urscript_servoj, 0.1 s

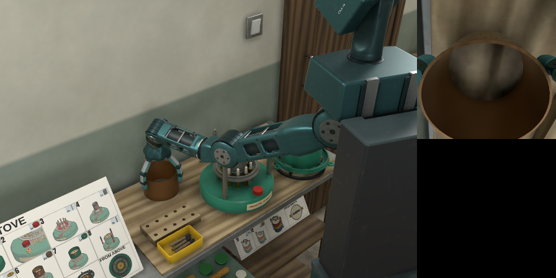R joints -42 53 40 -27 -63 -135, 564 379 76, 1 0 -100, -100 -6 -1, 128, tips 0 -73 152, 62 36 152, -63 36 152. Torso joints 689. Base. Camera -667 501 1008, 82 -20 -54, -26 -97 -3
servoj([-0.7400, 0.9298, 0.6973, -0.4790, -1.0961, -2.3564])
rq_move(34)
set_thumb([0.000, -0.073, 0.152])
set_index([0.062, 0.036, 0.152])
set_middle([-0.063, 0.036, 0.152])
set_torso([0.689])
set_base([0.000, 0.000, 0.0000])

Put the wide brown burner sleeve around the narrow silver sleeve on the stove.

servoj([-0.7400, 0.9311, 0.6943, -0.4793, -1.0952, -2.3556])
rq_move(60)
set_thumb([0.000, -0.071, 0.154])
set_index([0.049, 0.028, 0.154])
set_middle([-0.050, 0.028, 0.154])
set_base([0.000, 0.000, -0.0004])
